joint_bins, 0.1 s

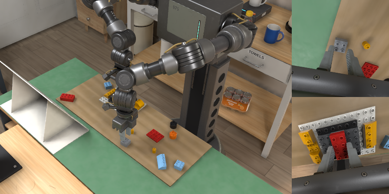R joints 109 5 -122 106 -56 10 4, 471 -68 71, 0 0 -100, 8 -100 0, 29. L joints 102 4 -128 64 -60 26 -108, 637 131 61, 0 0 -100, -99 -16 0, 29. Torso joints 745. Base. Camera 1321 879 1172, -55 -51 -66, -70 71 3

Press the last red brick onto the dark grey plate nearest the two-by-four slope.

132 130 129 129 127 132 125 92 128 128 128 128 128 128 128 67 128 128 128 128
